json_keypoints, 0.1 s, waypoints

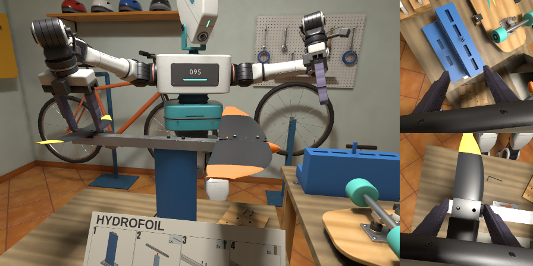R 480 -348 411, -33 9 -94, 25 97 0, 72. L 457 392 481, 34 7 -94, 79 -56 25, 72. Base. Camera 1201 -92 588, -96 10 -27, 10 99 1
{"right": {"points": [520.0, -358.2, 523.5, 468.9, -392.5, 410.7, 491.5, -303.0, 410.9]}, "left": {"points": [415.6, 382.9, 593.2, 492.9, 366.0, 492.0, 420.5, 417.2, 469.5]}, "base": [0.0, 0.0, 0.000]}

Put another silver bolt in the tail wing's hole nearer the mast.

{"right": {"points": [516.4, -343.8, 555.3, 470.8, -358.9, 442.3, 483.5, -308.2, 442.4]}, "left": {"points": [415.3, 382.7, 593.1, 492.5, 366.4, 491.8, 419.8, 417.3, 469.5]}}
